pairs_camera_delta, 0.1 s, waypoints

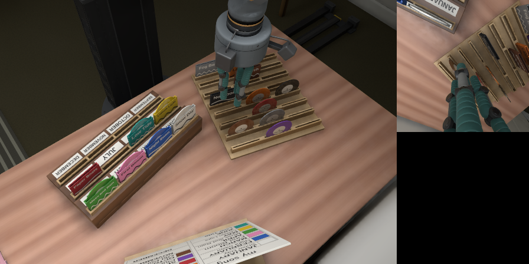R 78 -85 783, -2 54 84, -46 -75 47, 26. Base. Camera 764, 0 -54 -84

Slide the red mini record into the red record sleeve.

position x=+27 y=-9 z=+10 rotation rx=+0.2 ry=+1.1 rz=+0.7 | base forward=+0 left=+0 turn_left=+0.0
